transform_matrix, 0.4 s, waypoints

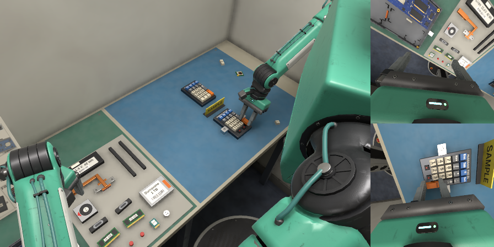R 247 -363 54, 9 21 -97, 91 -41 0, 33. L 560 309 257, 0 0 -100, 0 -100 0, 110. Base. Camera 214 486 943, 21 -62 -76, -92 -39 6
right matrix: 0.400 0.912 0.090 0.247 0.887 -0.410 0.211 -0.363 0.230 -0.004 -0.973 0.054; gripper: 0.033
left matrix: 1.000 0.000 -0.003 0.560 0.000 -1.000 -0.001 0.309 -0.003 0.001 -1.000 0.257; gripper: 0.110
base: 0.000 0.000 0.000

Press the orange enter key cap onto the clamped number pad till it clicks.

right matrix: 0.392 0.916 0.088 0.247 0.891 -0.402 0.213 -0.363 0.230 -0.005 -0.973 0.046; gripper: 0.048
